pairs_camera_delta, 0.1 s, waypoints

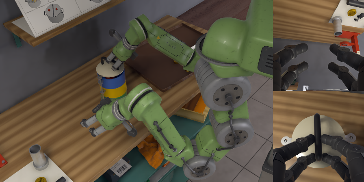R -91 -115 1305, -43 41 81, 57 -57 59, 6, tips 19 -12 146, 18 11 146, -18 12 146, -18 -11 146. L -131 90 991, -58 25 77, -54 59 -60, 35, tips 18 26 147, 18 -26 146, -18 -26 146, -18 26 146. Base. Camera 997, -6 -74 -67

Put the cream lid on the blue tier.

R: position x=+1 y=+3 z=+3 rotation rx=+0.0 ry=-0.1 rz=-0.1 grip=-6 thumb thumb_x=+0 thumb_y=+12 thumb_z=-5 index index_x=+0 index_y=-18 index_z=-9 middle middle_x=+0 middle_y=-18 middle_z=-8 ring ring_x=+0 ring_y=+18 ring_z=-9 | L: position x=+1 y=+0 z=+0 rotation rx=+0.1 ry=-0.1 rz=+0.0 grip=+1 thumb thumb_x=+0 thumb_y=+1 thumb_z=+0 index index_x=+0 index_y=+0 index_z=+1 middle middle_x=+0 middle_y=+0 middle_z=+1 ring ring_x=+0 ring_y=+0 ring_z=+1
